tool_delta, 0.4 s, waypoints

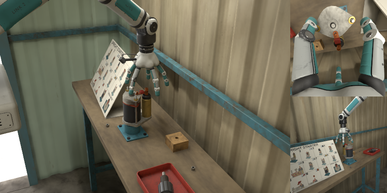R 4 537 1165, 0 100 0, 68 0 74, 158, tips 0 -90 147, 85 -28 147, 53 73 147, -53 73 147, -86 -28 146. Camera 757, 0 45 89, 100 0 0

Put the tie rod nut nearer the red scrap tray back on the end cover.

R485495493499500503487t500512500i491503500m494492500r506492500l510503500
